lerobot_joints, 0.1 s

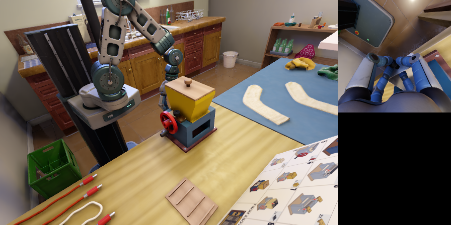R joints -5 -64 17 132 8 43 75, 341 220 49, 2 -24 -97, 98 -16 6, 24, tips 0 -19 157, 18 0 157, 0 23 157, -18 0 157. Torso joints 578. Base. Camera 816 -230 524, -59 55 -60, 73 68 -10
{"j1.pos": -5.4, "j2.pos": -64.4, "j3.pos": 17.0, "j4.pos": 132.1, "j5.pos": 8.2, "j6.pos": 43.3, "j7.pos": 74.7, "grip.pos": 15, "thumb_x.pos": 0.0, "thumb_y.pos": -19.4, "thumb_z.pos": 156.8, "index_x.pos": 17.8, "index_y.pos": 0.0, "index_z.pos": 157.0, "middle_x.pos": 0.0, "middle_y.pos": 23.2, "middle_z.pos": 156.9, "ring_x.pos": -17.6, "ring_y.pos": 0.0, "ring_z.pos": 156.7, "t1.pos": 577.9, "forward.pos": 0.0, "left.pos": 0.0, "turn_left.pos": 0.0}

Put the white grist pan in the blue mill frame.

{"j1.pos": -5.3, "j2.pos": -64.5, "j3.pos": 17.0, "j4.pos": 132.1, "j5.pos": 8.2, "j6.pos": 43.3, "j7.pos": 74.7, "grip.pos": 17, "thumb_x.pos": 0.0, "thumb_y.pos": -22.4, "thumb_z.pos": 156.8, "index_x.pos": 20.8, "index_y.pos": 0.0, "index_z.pos": 157.0, "middle_x.pos": 0.0, "middle_y.pos": 26.2, "middle_z.pos": 156.9, "ring_x.pos": -20.6, "ring_y.pos": 0.0, "ring_z.pos": 156.7, "t1.pos": 578.0, "forward.pos": 0.0, "left.pos": 0.0, "turn_left.pos": 0.0}
